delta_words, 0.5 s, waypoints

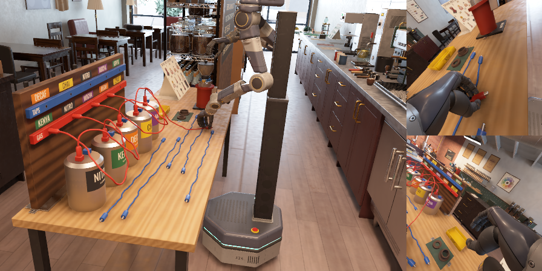R 76 337 2206, -41 88 -24, -84 -47 -28, 27, tips 16 26 124, 21 67 125, 4 68 126, -13 68 122, -27 70 110. L 60 715 1922, 10 99 14, 55 6 -83, 13, tips 16 -35 123, 21 -62 124, 4 -64 125, -12 -60 121, -28 -62 110. Base. Camera 734, 2 37 93, 100 -4 0

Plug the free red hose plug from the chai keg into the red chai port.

R right 0 close 1t500500500i500501501m500500500r500500500l499500500 L right 7 down 12 near 8 tipaway 0 close 13t500493498i500506499m500503499r500497501l500502500
